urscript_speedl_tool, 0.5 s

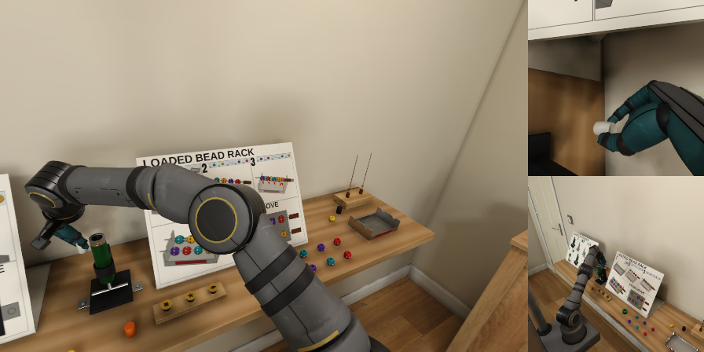R -385 430 463, 25 94 25, -92 15 37, 6, tips 12 25 104, 13 50 105, 5 37 56. Base. Camera 516, 3 44 90, 100 -7 0

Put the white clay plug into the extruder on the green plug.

speedl(in_tool([-0.033, -0.122, -0.131, 0.00, 0.01, -0.01]), a=5)
rq_move(255)
set_thumb([0.000, 0.000, 0.000])
set_index([0.000, 0.000, 0.000])
set_middle([0.000, 0.001, -0.006])
set_base([0.000, 0.000, 0.000])
